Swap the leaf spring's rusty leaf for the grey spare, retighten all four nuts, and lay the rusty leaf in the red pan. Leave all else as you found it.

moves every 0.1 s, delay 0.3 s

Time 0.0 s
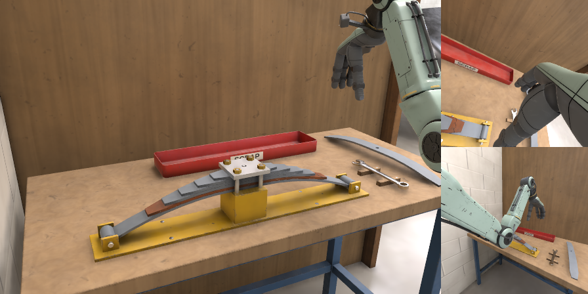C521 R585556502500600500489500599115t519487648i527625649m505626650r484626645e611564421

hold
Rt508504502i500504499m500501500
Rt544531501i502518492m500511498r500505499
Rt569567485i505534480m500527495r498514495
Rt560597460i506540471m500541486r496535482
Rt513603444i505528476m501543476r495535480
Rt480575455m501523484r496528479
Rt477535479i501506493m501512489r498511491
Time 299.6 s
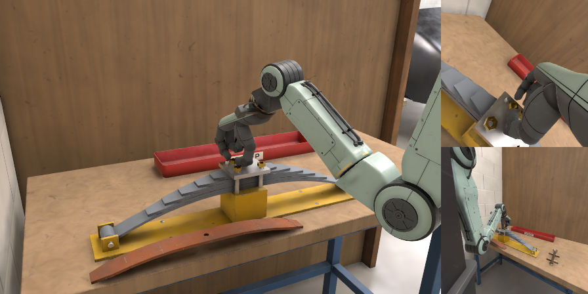C521 R511597475499600502441497581010t522535629i523577630m508552589r487548580e584584398

Ri501495500
Rt500497500i500499500
Rt500501498i500498498m500500499r500500498
Rt501505497i501495497m500499496r500500496
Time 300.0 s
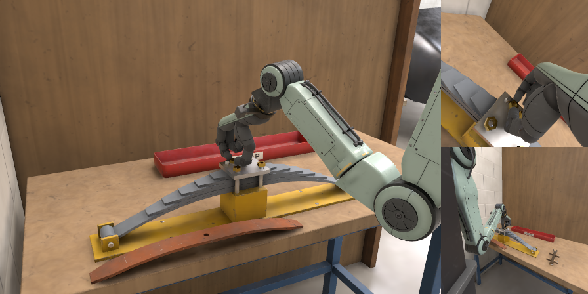C521 R511597475498600502441497581004t522539629i524572631m508552589r487548580e584584398

Rt501508496i501493496
Rm500500496r500500496
Rt501508498i502492497m500500496r500500497
Rt501507498m500500496r500500497
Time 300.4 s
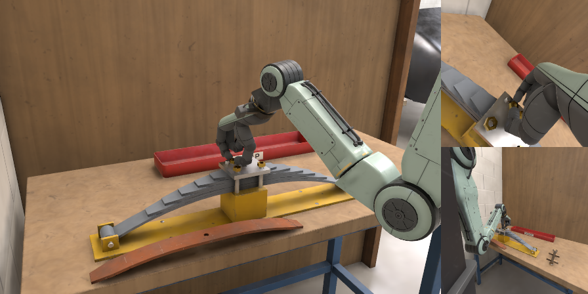C521 R511597475499600502441497581003t522539627i524570630m508551586r487548576e584584398

Rt501508498m500500496r500500497
Ri501491496m500500496r500501497
hold
Rm500501497r500501497
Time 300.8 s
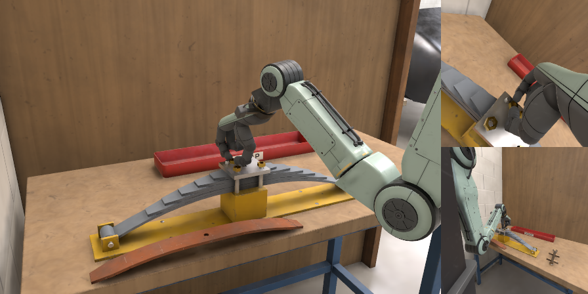C521 R511597475499600502441497581002t522539628i525570631m508552581r487548573e584584398

hold
hold
R500499500t501508497i501491495m500501498r499502499
R500496500
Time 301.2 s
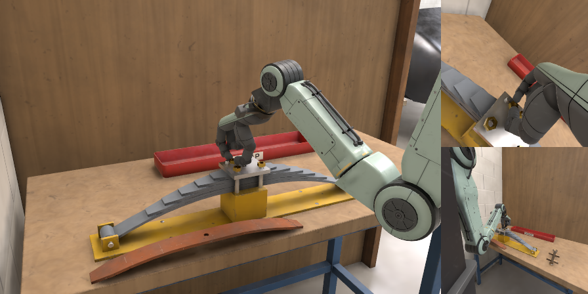C521 R511597475498600502441497581003t522539628i525570631m508553578r487550569e584584398

R500494500
R500493500
R500495500
hold
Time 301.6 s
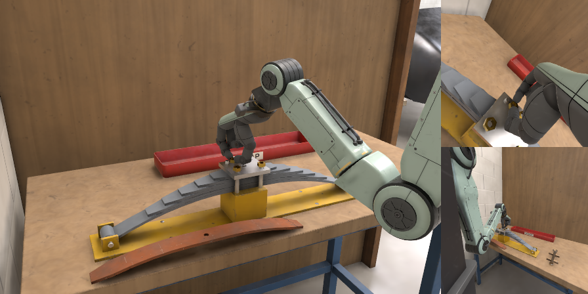C521 R511595475499600502441497581004t522539629i524570631m508554576r486552568e584583399

R496499499500496500500
R492499497500492500500
R490500497500491500500
R491500497500492500500
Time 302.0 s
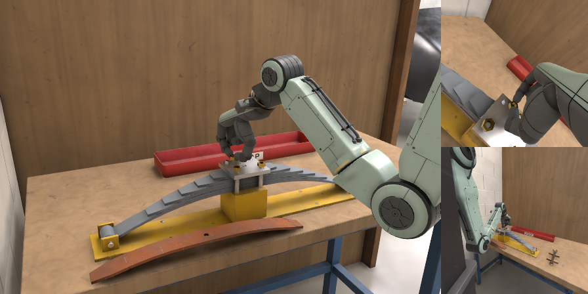C521 R511594475499600502439497579004t522539629i524570631m508554576r486552568e583583400

R494500498500495501500
R498500499
hold
hold
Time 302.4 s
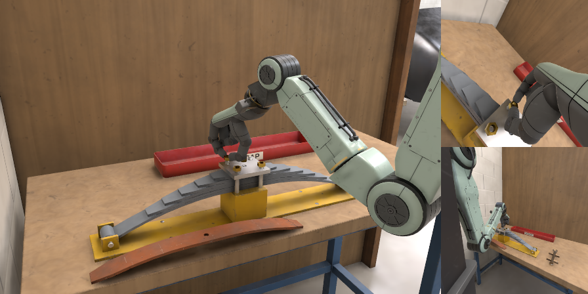C521 R507594474498600502430497572004t522539629i524570631m508554576r486552568e582583401

hold
R501501500
R501502500
R500503500
R500503500
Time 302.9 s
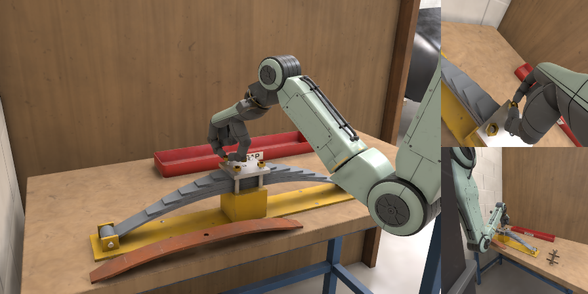C521 R507594474498600502430497572004t522539629i524570631m508554576r486552568e582583401

R500503500
R500503500
hold
hold
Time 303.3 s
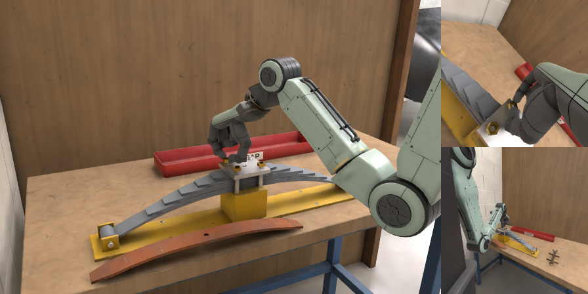C521 R507595474497600502430497572003t522539628i524570631m508554576r486552568e583583400

R500500500
hold
Rt501509497i502490495r500500499
hold
Rt500505498i501494497
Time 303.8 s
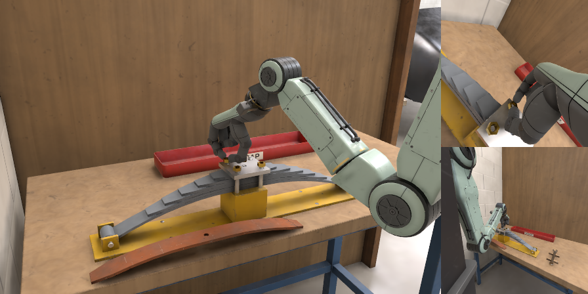C521 R507595474498600502430497572003t522539628i524570631m508554576r486552568e582583400

Rt500501499i500499499r500500501
Rt500499500i500501500r500500501
Rt500499500
Rt500498500i500501500
Rt500498500i500502500
Rt500495500i499505500
Rt500495500i499507499m500499506r500498505
Rt500497500m500499507r500499506
Rt500500501i500503500m500501508r500499506
Rm500500507r500499506
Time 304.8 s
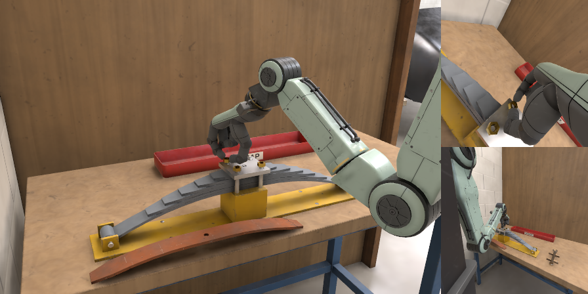C521 R507595474498600502430497572011t522534628i524576631m508553577r486551569e583583400

Rt500501500m500500506r501498505
R500498500m500499504r501499504
R500493501m500500502
R502491501500502500500m500500501r500500501
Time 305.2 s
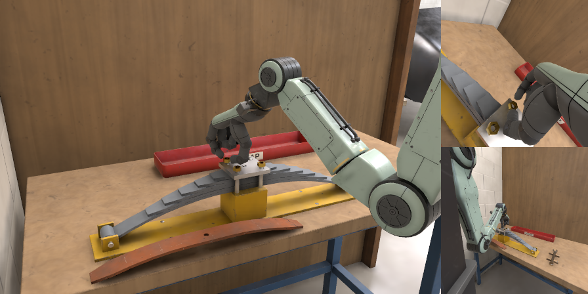C521 R507595474498600502430497572013t522534629i523579631m508553587r486549578e583583400

R505494502500506499500
R509498503500512499500
R514499505500518500500
R517500506500520500500
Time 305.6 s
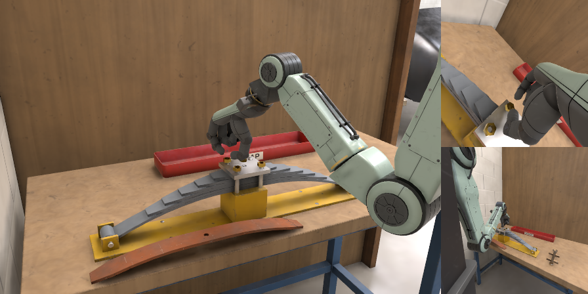C521 R508592474498600502434497575012t522534629i524579631m508552589r487548579e582583401

R517500506500520500500
R514501505500517500500
R509505503500512500500
R504508502500507499500
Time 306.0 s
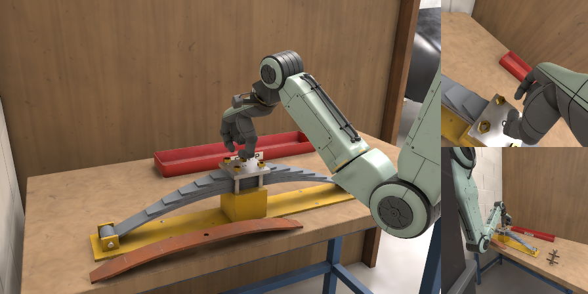C521 R515592477498600502458497591012t522534629i524579631m508552589r487548579e583583399

R502511501
R501511500
R500507500
hold
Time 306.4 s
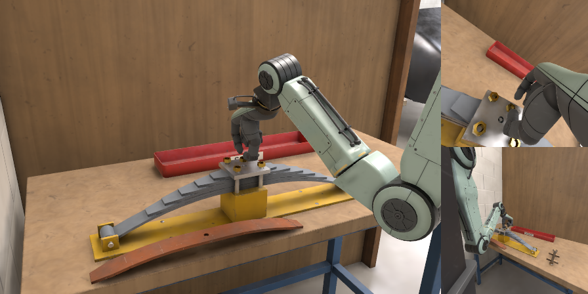C521 R518595478499600502469498595012t522534629i524579631m508552589r487548579e584584398

hold
Ri500499500
Rt500504500i500495500
hold
Rt500504500i500495500
Ri500500499
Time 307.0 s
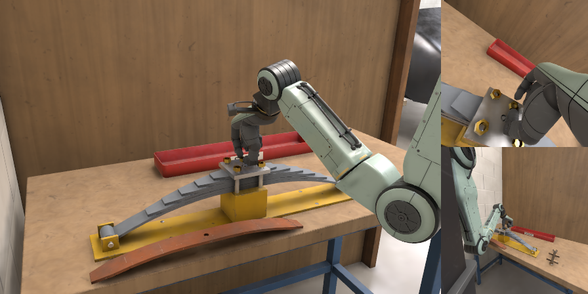C521 R518597478499600502469498595011t522535628i523577631m508552589r487548579e584584397

Ri500501500
Rt500502500i500501500
Rt500502500
Rt500503500
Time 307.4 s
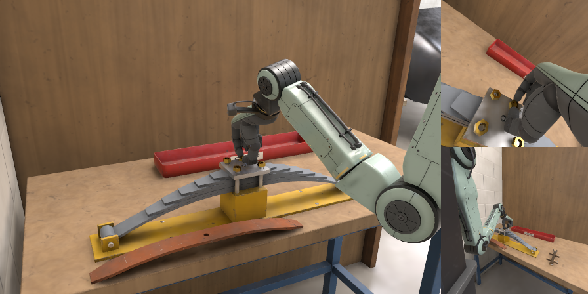C521 R518597478499600502469498595006t522539629i524575630m508552589r487548579e584584397

Rt500504500
Rt500499500
Rt500501499i500496499r500500499
Rt501502498i501495498m500500497r500500497
Rm500500496r500500496
hold
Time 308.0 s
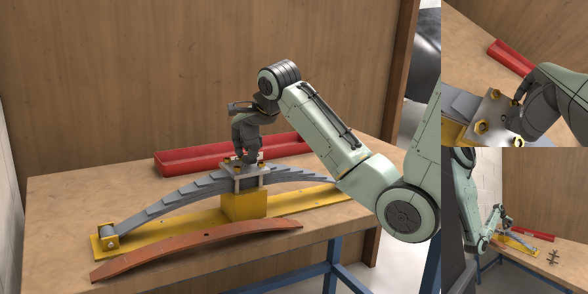C521 R518597478499600502469498595004t522541629i524575631m508552589r487548579e584584397

Rt500504499i500496499m500500496r500500497
Rt500504498m500500496r500501497
Rt500505498i501495498m500500496r500501497
Rt500506498i501494498m500500497r500501497
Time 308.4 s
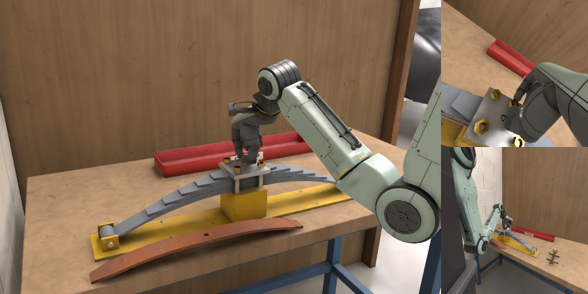C521 R518597478499600502469498595003t523542628i524573630m508553585r487548576e584584397

Ri501494497m500501497
Rt501507497i501493497r500501498
R500498500t501508497i501492497m500501498r500501498
R500496500
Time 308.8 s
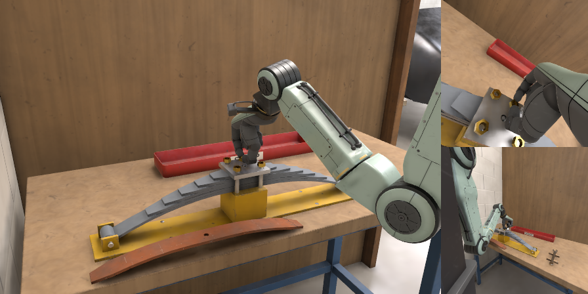C521 R518597478499600502469498595002t522542628i524573630m508553580r487550572e584584397

R500494500i501492496m500500498r499501498
R501493500
R504495501500505500500
R508498503500511500500
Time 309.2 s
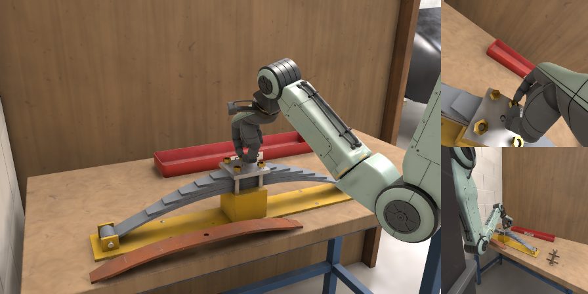C521 R518596478499600502469498595002t522542628i524573631m508554578r487551569e584584398

R510500504500513500500
R510500504500513500500
R506500503500509499500
R502500501
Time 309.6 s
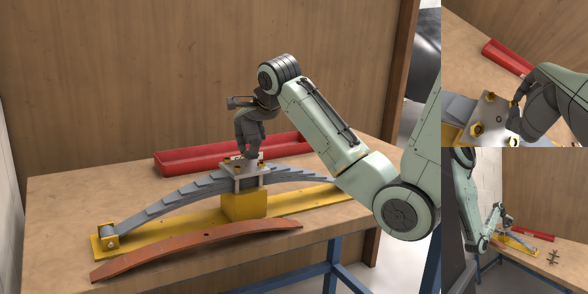C521 R520594479499600502479497598002t522542629i524573631m508554577r486551568e583583398

R500500500500500500500
hold
hold
R500500498
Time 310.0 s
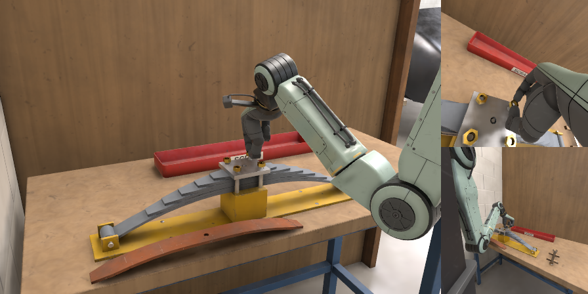C521 R522594480500600502490498599002t522542629i524573631m508554577r486551568e582583399

R500501497
R501502498
R501503499
R500503500
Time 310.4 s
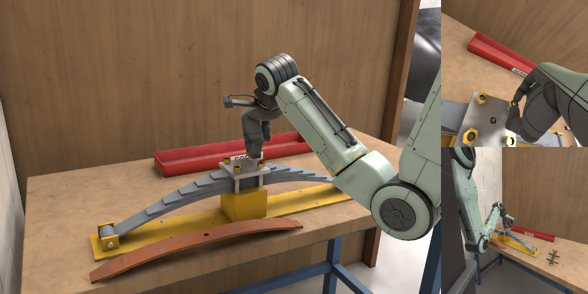C521 R522594479499600502489498599002t522542629i524573631m508554577r486551568e583583398

R500504500
hold
hold
R500500501
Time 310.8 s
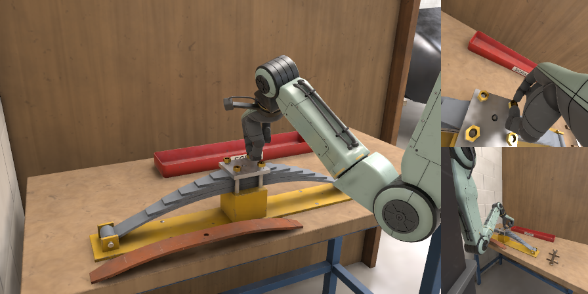C521 R523595479499600503489497599002t522542629i524572630m508554577r486551568e584584397

hold
hold
hold
R500500500
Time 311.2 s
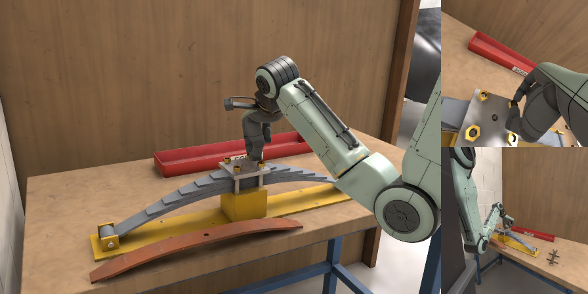C521 R523595479499600502489498599002t522542629i524572630m508554577r486551568e583584398

Rt502509496m500500499r500500499
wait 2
Rt501507497i501494497
Rt500503499i500497499
Rt500499500i500501500
hold
Rt500499500i500501500
Rt500499500i500501500
Rt500497500i499503500
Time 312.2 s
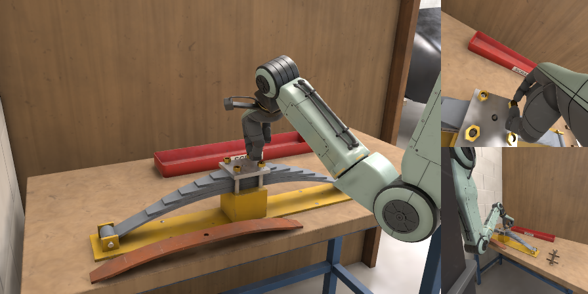C521 R523595479499600502489497599004t522541629i524574631m508554576r486551567e583584397

Rt500493502i499505500m500499504r500499503
Rt500494500m500500507r501498507
Ri500502500m500500507r501497508
Rm500500507r500498508
Rm500499506
R500500500m500499505r500500503
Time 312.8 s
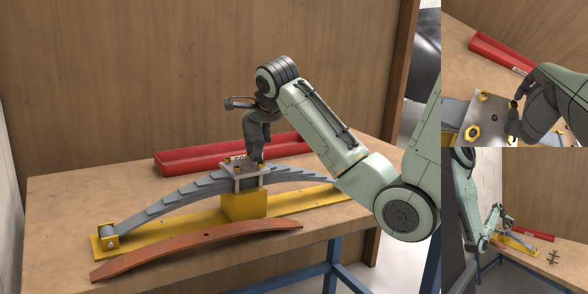C521 R523595479499600502489498599012t522535629i523578631m508553581r486550572e583584398

R500494500r500500502
R500487500
R500482500501501500500m500500501
R502481499502502500500
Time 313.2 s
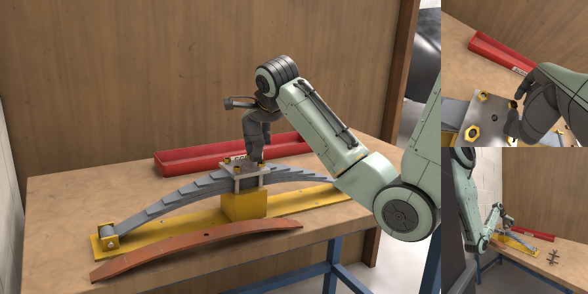C521 R523595479500600502489498599012t522535628i523579631m508552588r486548579e583583398

R504486497505504500500
R507494495508507500500
R510498493511510500500
R511498492512511500500
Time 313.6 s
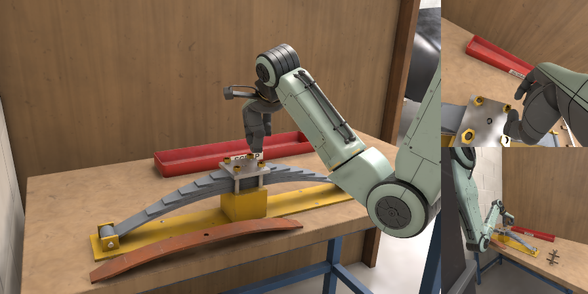C521 R523587479499600505492495600012t522534629i523579631m508552589r486548580e581583399

R508499494510510499500
R505500497507507499500
R503501499
R501501500501501500500
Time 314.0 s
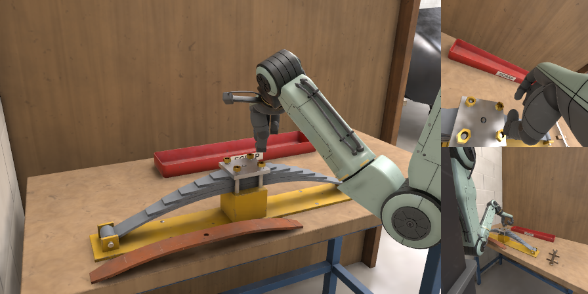C521 R528586477501598521506479598012t522534629i523579631m508552589r486548580e587585392

R500500500
hold
hold
Rt512506502i499510505m499500506r500500501
